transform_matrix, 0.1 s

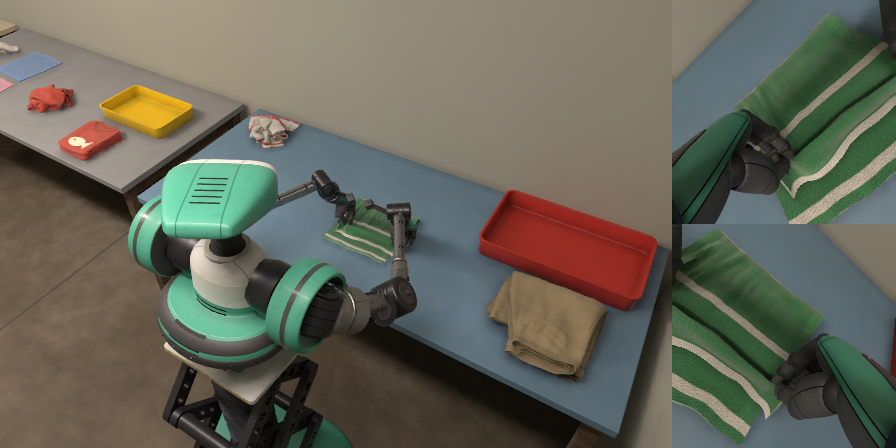R 627 -106 36, -20 5 -98, 98 10 -19, 0, tips 15 46 122, 23 57 126, 1 52 125, -12 47 122, -27 49 109. L 627 90 35, -20 -4 -98, -97 14 19, 0, tips 13 -50 120, 22 -58 126, 4 -60 127, -13 -50 122, -27 -52 109. Base. Camera -497 -650 1296, 60 41 -68, 55 -84 -3
right matrix: -0.093 0.976 -0.199 0.627 0.993 0.105 0.049 -0.106 0.069 -0.193 -0.979 0.036; gripper: 0.000; thumb: 0.015 0.046 0.122; index: 0.023 0.057 0.126; middle: 0.001 0.052 0.125; ring: -0.012 0.047 0.122; little: -0.027 0.049 0.109
left matrix: -0.130 -0.972 -0.195 0.627 -0.989 0.141 -0.043 0.090 0.069 0.188 -0.980 0.035; gripper: 0.000; thumb: 0.013 -0.050 0.120; index: 0.022 -0.058 0.126; middle: 0.004 -0.060 0.127; ring: -0.013 -0.050 0.122; little: -0.027 -0.052 0.109
base: 0.000 0.000 0.000

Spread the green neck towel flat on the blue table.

right matrix: -0.094 0.976 -0.197 0.626 0.993 0.105 0.049 -0.106 0.068 -0.191 -0.979 0.031; thumb: 0.021 0.080 0.100; index: 0.019 0.029 0.113; middle: 0.005 0.040 0.119; ring: -0.012 0.048 0.122; little: -0.027 0.050 0.109
left matrix: -0.130 -0.972 -0.195 0.625 -0.989 0.141 -0.043 0.091 0.069 0.187 -0.980 0.029; thumb: 0.020 -0.078 0.102; index: 0.020 -0.033 0.114; middle: 0.005 -0.043 0.119
